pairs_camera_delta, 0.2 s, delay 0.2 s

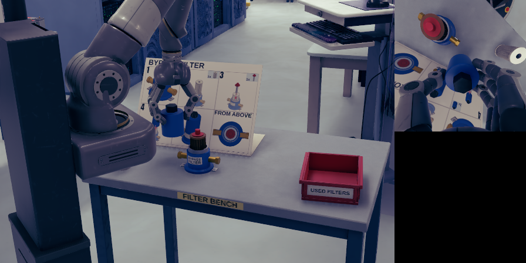R -76 -54 1807, 0 93 36, -99 6 -14, 64, tips 0 -41 175, 30 34 177, 0 46 178, -30 34 177. Base. Camera 768, -3 -93 -37

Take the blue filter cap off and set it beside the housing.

position x=-16 y=+60 z=+45 rotation rx=+0.6 ry=+0.0 rz=-0.1 grip=-15 thumb thumb_x=+0 thumb_y=+32 thumb_z=-10 index index_x=+0 index_y=-13 index_z=-3 middle middle_x=+0 middle_y=-26 middle_z=-5 ring ring_x=+0 ring_y=-12 ring_z=-3 | base forward=+0 left=+0 turn_left=+0.0
